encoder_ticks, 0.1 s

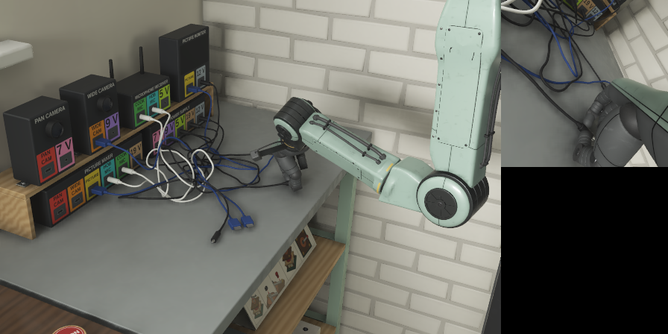R joints 13 -11 115 -34 -81 31, 416 -193 -1, -21 -18 -96, 63 -78 1, 0, tips 22 43 128, 25 70 129, 8 52 85, -13 48 75. Torso joints 693. Base. Camera -47 1004 707, 39 -80 -46, -90 -45 2
2197,1923,3351,1666,1126,2403,0,22,43,128,25,70,129,8,52,85,-13,48,75,693,0,0,2048

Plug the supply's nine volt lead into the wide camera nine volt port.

2195,1925,3367,1667,1108,2392,0,23,46,127,25,67,128,8,52,81,-13,48,72,693,0,0,2048
